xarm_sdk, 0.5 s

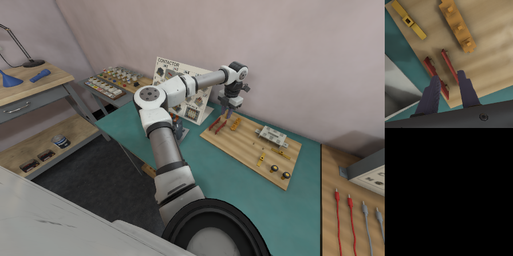R 789 35 106, -1 1 -100, -56 -83 0, 29. Base. Head 20 47. Camera 245 27 552, 64 23 -73, 34 -94 0
arm.set_servo_cartesian([789.0, 34.8, 105.7, -179.8, 0.5, -34.2])
arm.set_gripper_position(221)
base.move(0.0, 0.0, 0.0)
head.move(19.8, 47.0)

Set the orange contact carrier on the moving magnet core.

arm.set_servo_cartesian([823.1, -30.3, 75.4, -179.6, -0.1, -17.7])
base.move(0.0, 0.1, 0.0)
